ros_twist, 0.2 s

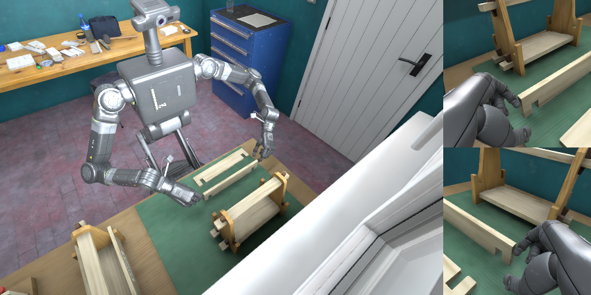R 434 -97 55, -1 52 -85, 94 31 17, 19, tips 15 23 124, 15 71 126, 6 43 74, -10 40 66, -22 39 60. L 431 252 55, -1 -52 -85, -94 29 -17, 19, tips 16 -24 124, 15 -71 125, 7 -44 74, -10 -40 66, -21 -39 59. Base. Camera 853 -284 880, -52 39 -75, 59 81 1

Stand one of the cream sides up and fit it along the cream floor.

right_twist: {linear: {x: 0.010, y: -0.025, z: 0.003}, angular: {x: 0.18, y: 0.08, z: -0.11}}
right_gripper: {position: 0.020}
right_thumb: {thumb_x: 0.000, thumb_y: 0.000, thumb_z: 0.000}
right_index: {index_x: 0.000, index_y: 0.000, index_z: 0.000}
right_middle: {middle_x: 0.000, middle_y: 0.000, middle_z: 0.000}
right_ring: {ring_x: 0.000, ring_y: 0.000, ring_z: 0.000}
right_little: {little_x: 0.000, little_y: 0.000, little_z: 0.000}
left_twist: {linear: {x: 0.018, y: 0.023, z: -0.001}, angular: {x: -0.31, y: 0.16, z: 0.19}}
left_gripper: {position: 0.020}
left_thumb: {thumb_x: 0.000, thumb_y: 0.000, thumb_z: 0.000}
left_index: {index_x: 0.002, index_y: 0.003, index_z: 0.005}
left_middle: {middle_x: 0.000, middle_y: 0.000, middle_z: 0.000}
left_ring: {ring_x: 0.000, ring_y: 0.000, ring_z: 0.000}
left_little: {little_x: 0.000, little_y: 0.000, little_z: 0.000}
cmd_vel: {linear: {x: 0.000, y: 0.000}, angular: {z: 0.00}}
